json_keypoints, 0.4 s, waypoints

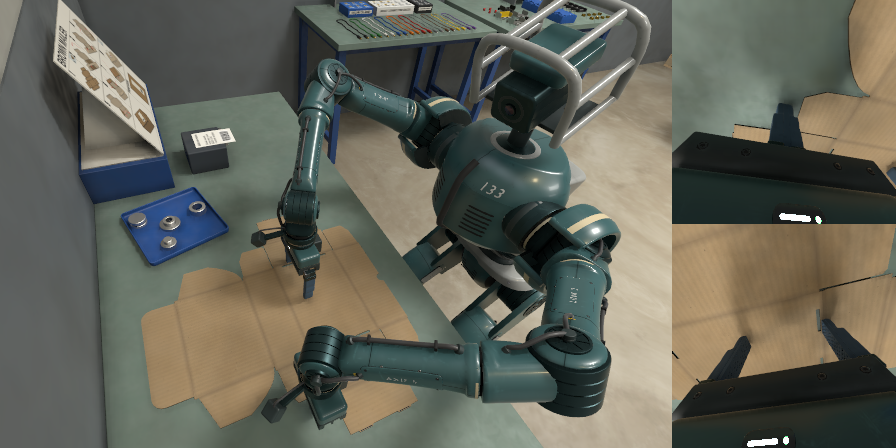R 478 -56 21, 1 1 -100, 1 -100 -1, 100. L 550 222 12, 0 -1 -100, 1 -100 1, 0. Base. Camera 673 428 717, -35 -61 -71, -90 42 9
{"right": {"points": [477.3, -56.6, 140.6, 477.5, 4.2, 20.9, 478.9, -115.8, 20.2]}, "left": {"points": [550.5, 222.3, 132.0, 550.3, 211.6, 12.1, 550.2, 231.6, 12.0]}, "base": [0.0, 0.0, 0.000]}

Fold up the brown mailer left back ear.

{"right": {"points": [477.6, -56.5, 127.2, 477.5, 4.1, 7.5, 478.9, -115.9, 6.9]}, "left": {"points": [550.7, 222.3, 125.0, 550.4, 211.4, 5.1, 550.2, 231.8, 5.0]}, "base": [0.1, 0.2, 0.000]}
